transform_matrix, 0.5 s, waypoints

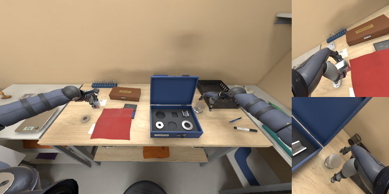R 681 -335 1012, 3 -1 -100, 92 39 2, 92, tips 15 -6 125, 24 100 126, 7 100 125, -10 40 66, -21 39 60. L 519 434 1045, 3 -6 -100, -92 -39 -1, 35, tips 15 -22 124, 24 -71 126, 6 -71 125, -10 -42 56, -22 -42 51. Base. Head 10 43. Camera 132 15 1540, 72 12 -69, 17 -99 0
right matrix: -0.385 0.923 0.028 0.681 0.923 0.385 -0.011 -0.335 -0.021 0.022 -1.000 1.012; gripper: 0.092; thumb: 0.015 -0.006 0.125; index: 0.024 0.100 0.126; middle: 0.007 0.100 0.125; ring: -0.010 0.040 0.066; little: -0.021 0.039 0.060
left matrix: 0.393 -0.919 0.035 0.519 -0.917 -0.394 -0.058 0.434 0.067 -0.009 -0.998 1.045; gripper: 0.035; thumb: 0.015 -0.022 0.124; index: 0.024 -0.071 0.126; middle: 0.006 -0.071 0.125; ring: -0.010 -0.042 0.056; little: -0.022 -0.042 0.051
base: 0.000 0.000 0.000
head: 0.171 0.758

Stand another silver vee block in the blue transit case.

right matrix: -0.162 0.987 0.001 0.712 0.987 0.162 0.002 -0.323 0.002 0.001 -1.000 0.998; gripper: 0.091
left matrix: 0.041 -0.999 0.011 0.510 -0.997 -0.042 -0.071 0.311 0.072 -0.008 -0.997 1.045; gripper: 0.021; thumb: 0.017 -0.043 0.119; index: 0.023 -0.060 0.123; middle: 0.006 -0.060 0.122; ring: -0.011 -0.043 0.056; little: -0.021 -0.041 0.051
